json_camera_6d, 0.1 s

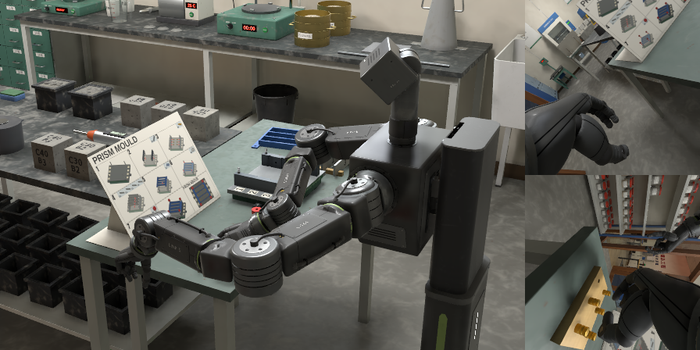R -101 202 1918, -53 40 75, -69 30 -65, 11, tips 14 23 90, 14 56 91, 5 37 62, -9 34 56, -18 33 50. L -289 244 1705, 1 91 41, 72 28 -63, 34, tips 13 -16 104, 20 -62 105, 6 -63 106, -9 -34 55, -18 -33 50. Base. Camera 1815, -1 -91 -41
{"right": {"position": [-0.101, 0.202, 1.918], "rotation": [0.488, 0.864, -0.123, -0.694, 0.299, -0.655], "gripper": 0.011, "thumb": [0.014, 0.023, 0.090], "index": [0.014, 0.056, 0.091], "middle": [0.005, 0.037, 0.062], "ring": [-0.009, 0.034, 0.056], "little": [-0.018, 0.033, 0.050]}, "left": {"position": [-0.289, 0.244, 1.705], "rotation": [0.691, -0.304, 0.656, 0.723, 0.279, -0.632], "gripper": 0.034, "thumb": [0.013, -0.016, 0.104], "index": [0.020, -0.062, 0.105], "middle": [0.006, -0.063, 0.106], "ring": [-0.009, -0.034, 0.055], "little": [-0.018, -0.033, 0.050]}, "base": [0.000, 0.000, 0.000]}

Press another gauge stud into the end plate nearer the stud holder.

{"right": {"position": [-0.101, 0.204, 1.918], "rotation": [0.489, 0.864, -0.119, -0.690, 0.300, -0.659], "gripper": 0.011, "thumb": [0.014, 0.022, 0.090], "index": [0.014, 0.056, 0.091], "middle": [0.005, 0.037, 0.062], "ring": [-0.009, 0.034, 0.055], "little": [-0.017, 0.033, 0.049]}, "left": {"position": [-0.289, 0.243, 1.705], "rotation": [0.691, -0.304, 0.656, 0.723, 0.279, -0.632], "gripper": 0.034, "thumb": [0.013, -0.016, 0.104], "index": [0.020, -0.062, 0.105], "middle": [0.006, -0.063, 0.106], "ring": [-0.009, -0.034, 0.055], "little": [-0.018, -0.033, 0.050]}, "base": [0.000, 0.000, 0.000]}
